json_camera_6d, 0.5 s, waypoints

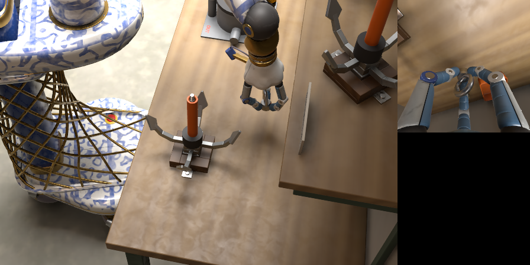R 157 -70 1337, 13 60 79, 93 -36 12, 19, tips 0 -18 146, 15 8 147, -16 9 146. Base. Camera 1127, 0 -58 -81
{"arm": {"position": [0.157, -0.070, 1.337], "rotation": [-0.352, -0.714, 0.605, 0.926, -0.359, 0.115], "gripper": 0.019, "thumb": [0.000, -0.018, 0.146], "index": [0.015, 0.008, 0.147], "middle": [-0.016, 0.009, 0.146]}, "base": [0.000, 0.000, 0.000]}

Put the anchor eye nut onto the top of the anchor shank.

{"arm": {"position": [0.092, -0.134, 1.240], "rotation": [-0.811, -0.400, 0.427, 0.573, -0.692, 0.439], "gripper": 0.004, "thumb": [0.000, -0.001, 0.139], "index": [-0.006, -0.004, 0.134], "middle": [0.003, -0.002, 0.134]}, "base": [0.000, 0.000, 0.000]}
